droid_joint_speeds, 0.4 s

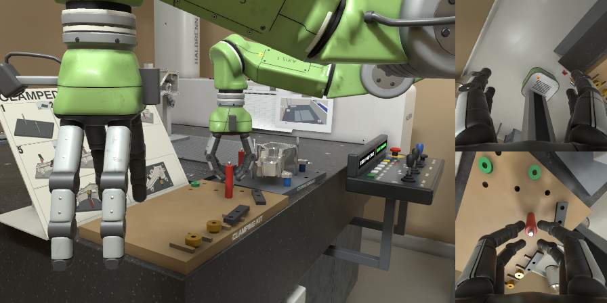R joints -12 -4 54 52 135 128 -63, 516 -105 935, -1 0 -100, -87 -49 0, 19, tips 18 -17 147, 18 18 147, -18 18 146, -18 -18 146. L joints 31 -26 85 52 123 143 -148, 415 397 1025, 0 0 -100, 49 -87 0, 126, tips 18 74 147, 18 -74 147, -18 -74 147, -18 74 147. Torso joints 823. Base. Camera 174 664 1157, 40 -89 -20, -91 -42 2

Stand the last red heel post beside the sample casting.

[0.00, 0.02, -0.04, 0.00, 0.03, -0.04, 0.03, 0.89, 0.001, -0.001, -0.001, 0.000, 0.001, 0.000, 0.000, -0.011, 0.000, 0.000, 0.011, 0.000, 0.00, 0.00, 0.00, 0.00, 0.00, 0.00, 0.00, 0.00, 0.000, 0.000, 0.000, 0.000, 0.000, 0.000, 0.000, 0.000, 0.000, 0.000, 0.000, 0.000, 0.000, 0.000, 0.000, 0.000]
